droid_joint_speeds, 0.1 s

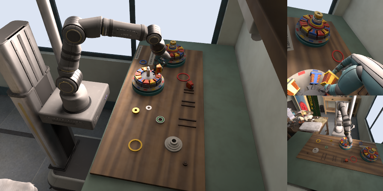R joints -7 10 10 93 13 58 -14, 462 173 128, -31 2 -95, 84 48 -26, 17, tips 12 19 104, 13 59 105, 6 37 53. Torso joints 446. Base. Camera 546 -699 765, -13 71 -69, 98 18 0

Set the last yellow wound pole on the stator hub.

[0.00, 0.00, 0.00, 0.00, 0.00, 0.00, 0.00, 0.98, 0.000, 0.000, 0.000, 0.000, 0.000, 0.000, 0.000, 0.000, 0.000, 0.000, 0.000, 0.000, 0.00]
